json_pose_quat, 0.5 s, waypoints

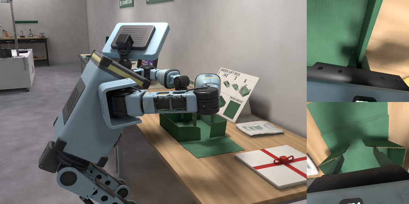R 494 -162 899, 0 0 -100, -100 0 0, 89. L 495 121 843, 0 0 -100, -1 100 0, 9. Base. Camera -182 -1409 1404, 30 91 -27, 95 -32 -1
{"right": {"position": [0.494, -0.162, 0.899], "rotation": [0.002, -0.706, 0.709, 0.001], "gripper": 0.089}, "left": {"position": [0.495, 0.121, 0.843], "rotation": [0.001, 0.007, -1.000, -0.001], "gripper": 0.009}, "base": [0.000, 0.000, 0.000]}

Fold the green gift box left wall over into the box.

{"left": {"position": [0.495, 0.121, 0.844], "rotation": [0.002, 0.007, -1.000, 0.002], "gripper": 0.006}}
